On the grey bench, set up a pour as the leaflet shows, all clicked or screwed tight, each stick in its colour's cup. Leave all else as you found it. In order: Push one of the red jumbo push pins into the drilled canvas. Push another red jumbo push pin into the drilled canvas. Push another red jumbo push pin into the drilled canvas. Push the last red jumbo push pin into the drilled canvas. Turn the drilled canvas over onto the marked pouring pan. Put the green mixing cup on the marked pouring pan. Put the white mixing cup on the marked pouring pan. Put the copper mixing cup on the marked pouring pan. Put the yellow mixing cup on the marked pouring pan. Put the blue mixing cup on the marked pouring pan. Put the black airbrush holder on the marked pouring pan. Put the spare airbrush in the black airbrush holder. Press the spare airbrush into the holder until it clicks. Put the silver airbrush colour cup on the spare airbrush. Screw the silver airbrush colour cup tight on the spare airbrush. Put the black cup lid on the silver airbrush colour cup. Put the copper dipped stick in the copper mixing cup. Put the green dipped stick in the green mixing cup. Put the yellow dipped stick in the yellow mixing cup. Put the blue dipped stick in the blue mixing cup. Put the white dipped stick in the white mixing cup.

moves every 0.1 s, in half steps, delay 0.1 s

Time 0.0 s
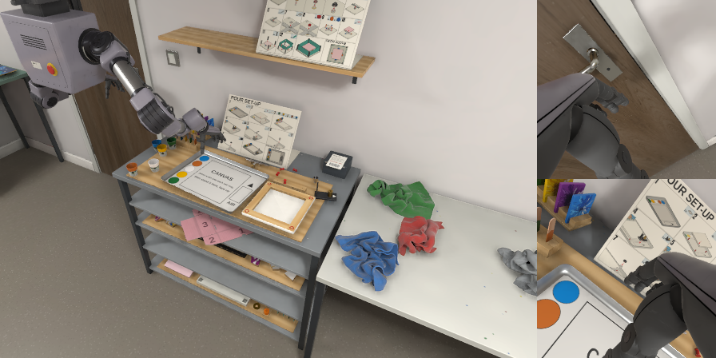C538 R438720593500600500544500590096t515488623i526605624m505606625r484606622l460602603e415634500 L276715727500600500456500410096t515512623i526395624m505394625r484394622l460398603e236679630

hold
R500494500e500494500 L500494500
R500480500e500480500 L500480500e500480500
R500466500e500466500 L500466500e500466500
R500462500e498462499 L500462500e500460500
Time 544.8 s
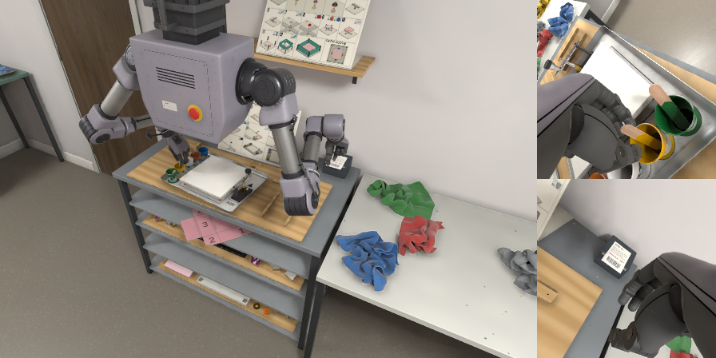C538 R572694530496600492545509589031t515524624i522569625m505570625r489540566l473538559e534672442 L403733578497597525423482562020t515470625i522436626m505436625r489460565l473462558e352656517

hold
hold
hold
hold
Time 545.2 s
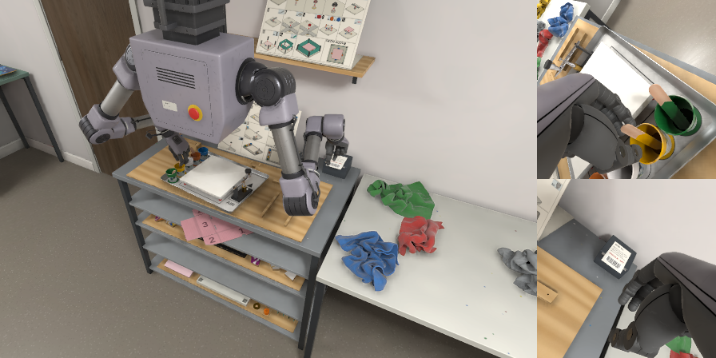C538 R572694530496600492545509589031t515524624i522569625m505570625r489540566l473538559e534672442 L403733578497597525423482562020t515471625i522436626m505436625r489460566l473462559e352656517

hold
L500496500
L504480497
L504464500499500502500
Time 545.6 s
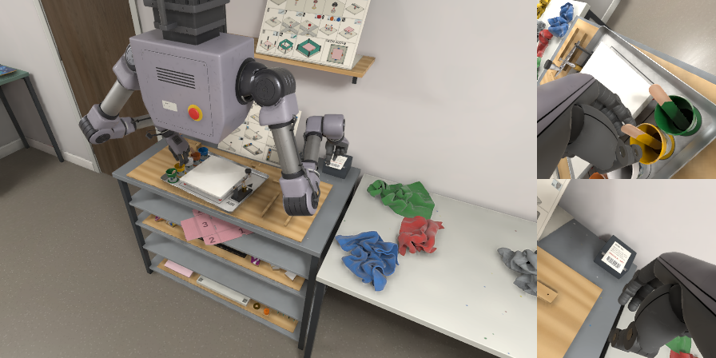C538 R572694530496600492545509589031t515524624i522569625m505570625r489540566l473538559e534672442 L404732578497597525423482562020t515471625i522436626m505436625r489460566l473462559e351655517

L497458523495494504500
L489460553493488505500
L479468584492482507500
L473480601488478510500
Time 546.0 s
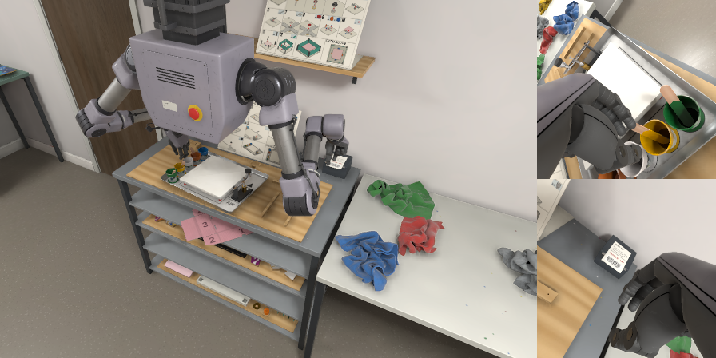C538 R572694530496600492545509589031t515524624i522569625m505570625r489540566l473538559e534672442 L402724585493597521421481558020t515471625i522436626m505436625r489460566l473462559e349651527

L474488603488478510500
L475490595491480509500
L477490583492482507500
L481492567494486508500
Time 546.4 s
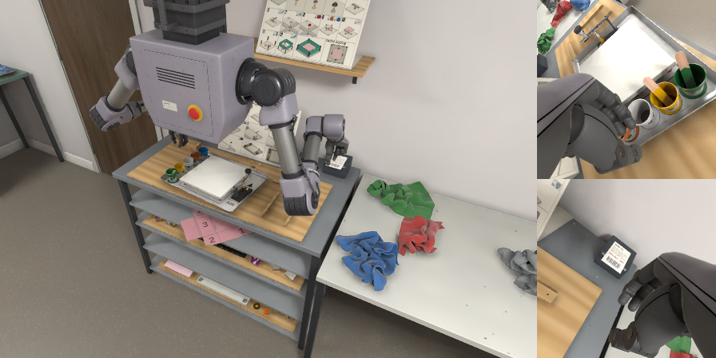C538 R572694530496600492545509589031t515524624i522569625m505570625r489540566l473538559e534672442 L397721602485598513415481548020t515471625i522436626m505436625r489460566l473462559e355654538

L489496539497492505500
hold
hold
L500500500500500500500
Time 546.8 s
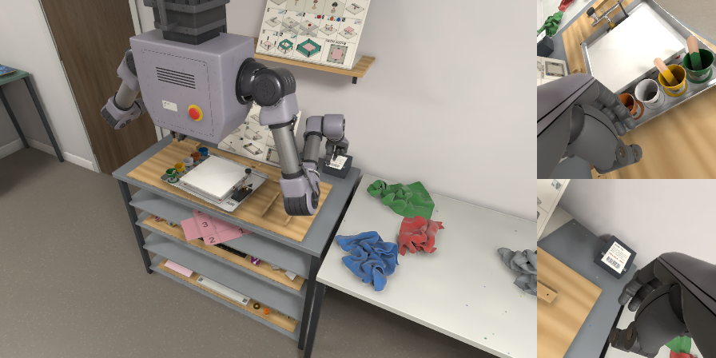C538 R572694530496600492545509589031t515524624i522569625m505570625r489540566l473538559e534672442 L394720611481598509412479543020t515471625i522436626m505436625r489460566l473462559e361656545

hold
hold
hold
B507505500
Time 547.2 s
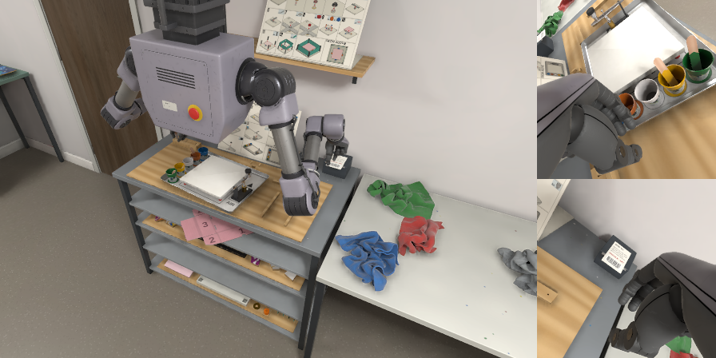C538 R572694530496600492545509589031t515524624i522569625m505570625r489540566l473538559e534672442 L394720611481598509412479543020t515471625i522436626m505436625r489460566l473462559e361656545

B518513500
B531523500
B540531500
B546536500
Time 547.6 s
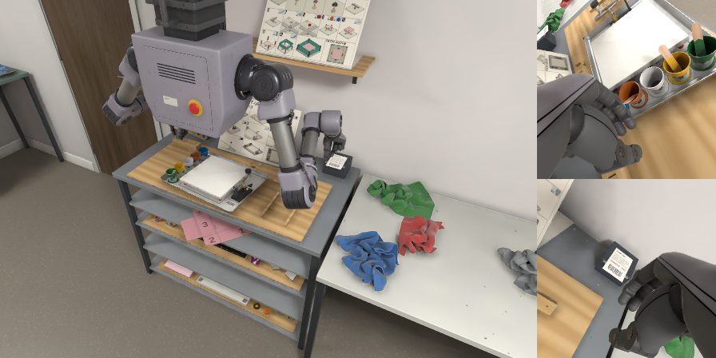C538 R570694541496600493545508589031t515524624i522569625m505570625r489540566l473538559e533672450 L393720622481598509412479543020t515471625i522436626m505436625r489460566l473462559e359656553

B548537500
B544534501
B537528501
L500502496 B525520500
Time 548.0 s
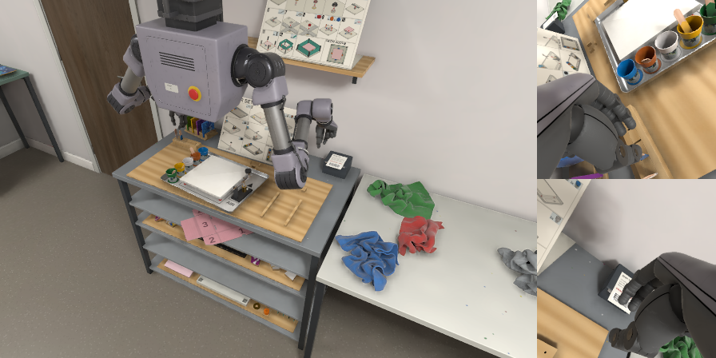C538 R565694565496600493545508589031t515524624i522569625m505570625r489540566l473538559e528672474 L387720645481598509412479543020t515471625i522436626m505436625r489460566l473462559e355656576

B512510500
hold
hold
hold
